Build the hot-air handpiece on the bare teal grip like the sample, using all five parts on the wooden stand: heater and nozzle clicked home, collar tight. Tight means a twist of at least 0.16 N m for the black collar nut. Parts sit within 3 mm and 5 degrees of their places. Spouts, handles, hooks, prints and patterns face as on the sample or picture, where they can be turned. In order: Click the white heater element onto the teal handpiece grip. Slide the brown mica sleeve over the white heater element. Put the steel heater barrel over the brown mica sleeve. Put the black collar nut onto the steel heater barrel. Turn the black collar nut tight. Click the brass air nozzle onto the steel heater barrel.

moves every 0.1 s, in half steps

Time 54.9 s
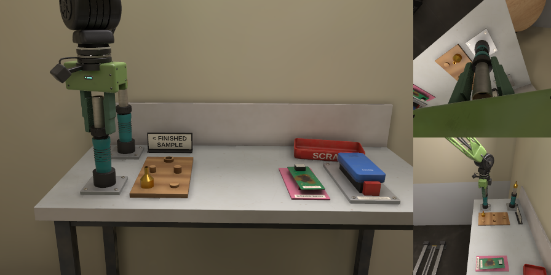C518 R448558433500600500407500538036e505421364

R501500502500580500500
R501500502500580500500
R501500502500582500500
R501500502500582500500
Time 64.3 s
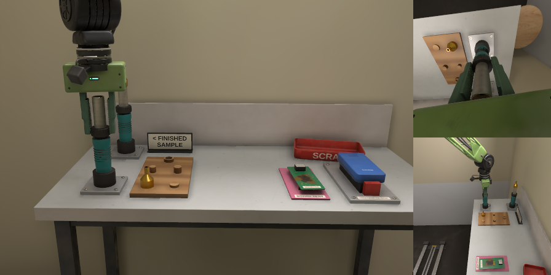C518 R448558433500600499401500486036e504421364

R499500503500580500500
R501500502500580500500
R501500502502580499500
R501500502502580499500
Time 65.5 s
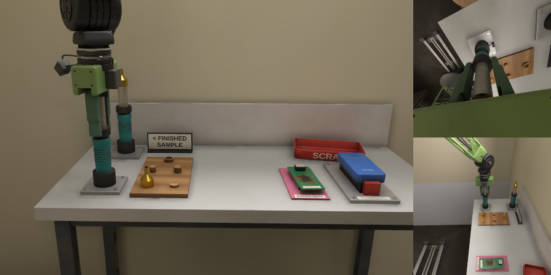C518 R448558433500600500520500598036e504421364

R501500502500580500500
R501500502500572500500
R501500502500550500500
R501500502500526500510
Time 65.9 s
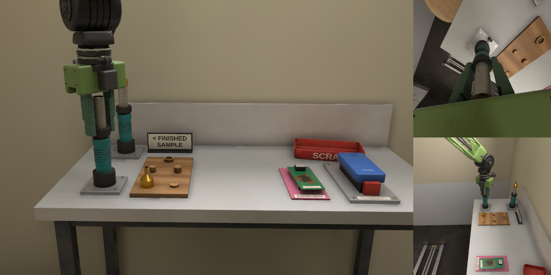C518 R448558433500600500561500579036e504421364

R501500502500510500509
hold
hold
R499500498500490500500
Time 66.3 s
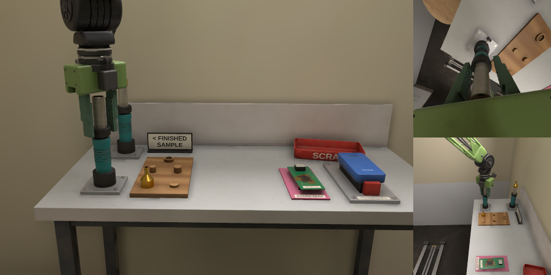C518 R448558433500600500562500578045e505421364

R499500498500458500500
R500500500500430500500
R500500500500420500500
R500500500500418500500
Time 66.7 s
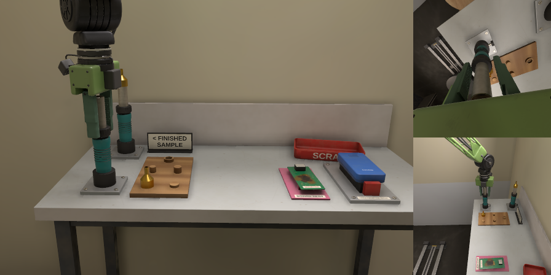C518 R448558433500600500516500599045e504421364

R500500500500418500500
R500500500500418500500
R500500500500418500500
R500500500500420500500
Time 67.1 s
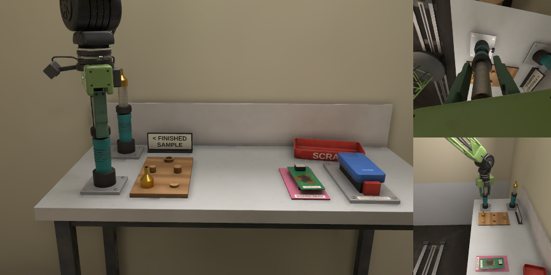C518 R448558433500600500462500592045e504421364

R500500500500420500500
R500500500500418500500
R500500500500418500500
R500500500500418500500
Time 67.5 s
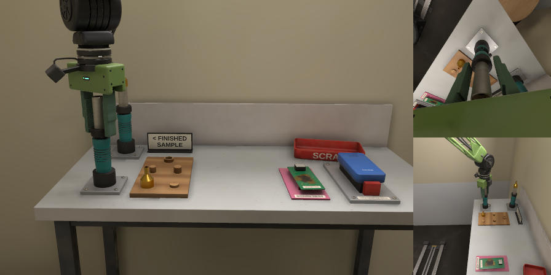C518 R448558433500600499412500547045e504421364

R500500500500418500500
R500500500500418500500
R500500500500420500500
R500500500500420500500
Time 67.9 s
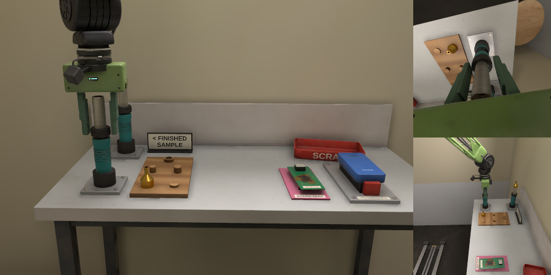C518 R448558433500600499401500487045e504421364

R500500500500418500500
R500500500500418500500
R500500500500418500500
R500500500500418500500
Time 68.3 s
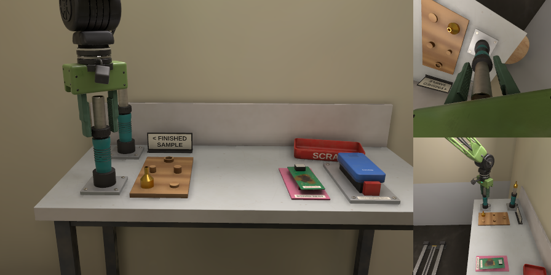C518 R448558433500600499428500431045e504421364

R500500500500420500500
R500500500500420500500
R500500500500418500500
R500500500500418500500
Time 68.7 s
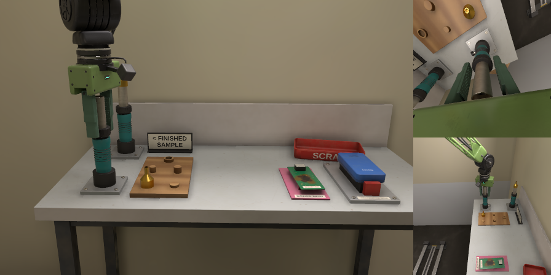C518 R448558433500600500481500402045e504421364

R500500500500418500500
R500500500500418500500
R500500500500418500500
R500500500500420500500
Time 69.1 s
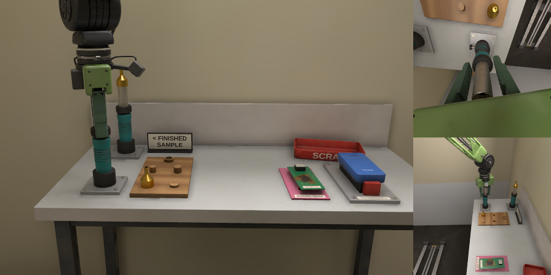C518 R448558433500600500535499406045e504421364

R500500500500420500500
R500500500500418500500
R500500500500418500500
R500500500500418500500
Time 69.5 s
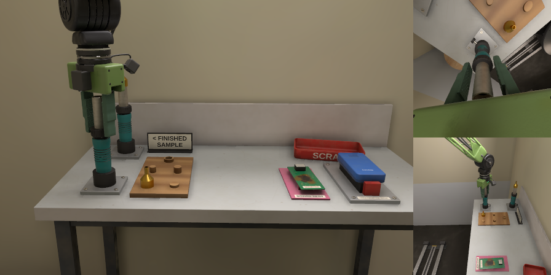C518 R448558433500600500587499450045e504421364

R500500500500418500500
R500500500500418500500
R500500500500420500500
R500500500500422500500
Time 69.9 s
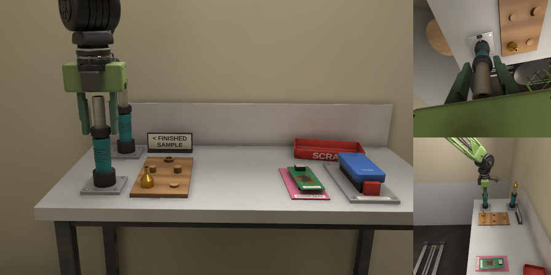C518 R448558433501600500600499510045e504421364

R500500500500440500500
R502500499500466500500
R502500499500484500500
R500500500
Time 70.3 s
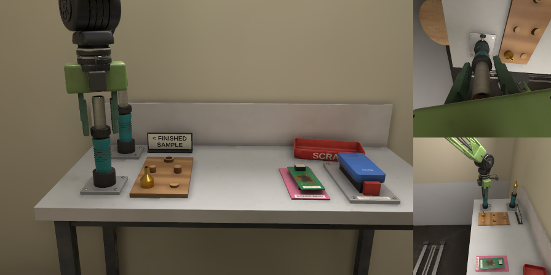C518 R448558433501600500594500533045e504421364

hold
R500500500500502500484
hold
hold
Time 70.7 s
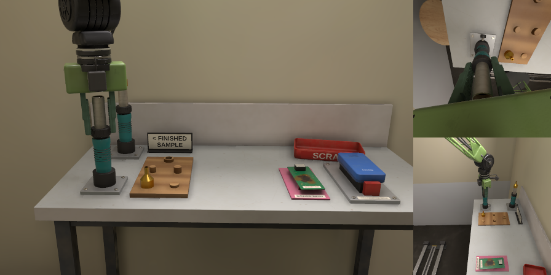C518 R448558433501600500594500533037e504421364

hold
hold
hold
R500500500500534500504
R500500500501568502500
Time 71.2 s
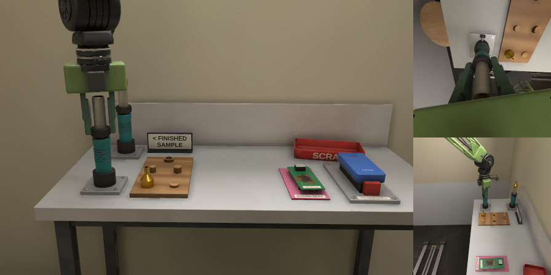C518 R448558433501600500597499523036e504421364

R500500500501580502500
R500500500500582500500
R500500500500582500500
R500500500501582502500
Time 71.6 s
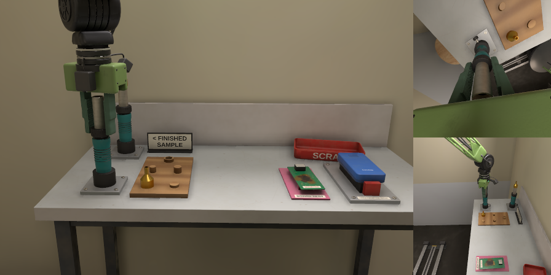C518 R448558433501600500593499463036e504421364

R501500502501582502500
R501500502500582500500
R500500500501582502500
R500500500501582502500
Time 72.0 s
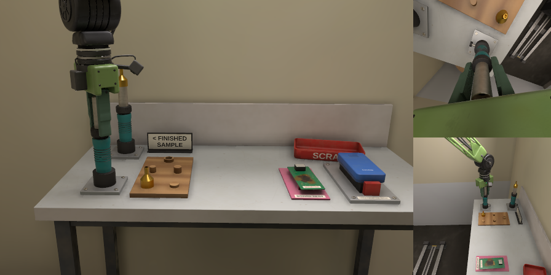C518 R448558433500600500560499420036e504421364

R500500500500582500500
R501500502500582500500
R501500502500582500500
R501500502500582500500
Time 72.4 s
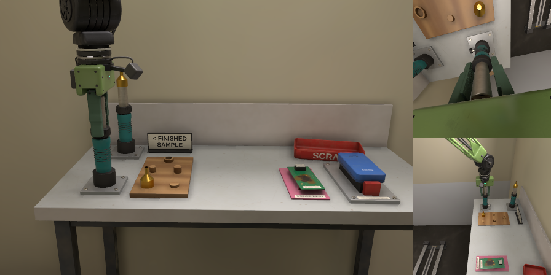C518 R448558433500600499494499400036e504421364

R500500500500582500500
R500500500500582500500
R501500502500582500500
R501500502500582500500
